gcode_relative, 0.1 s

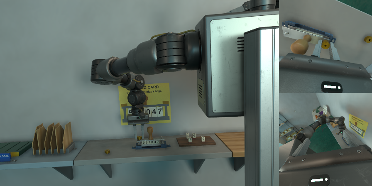R 320 36 589, 7 95 -29, 98 -13 -18, 110. L 501 436 62, 0 0 -100, -16 99 0, 25. Base. Camera -656 280 451, 98 12 -13, 11 -99 -7

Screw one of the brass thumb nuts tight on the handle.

T2 G91 G1 X0.0 Y0.0 Z0.0 A0.0 B0.0 C-6.0 S15.7
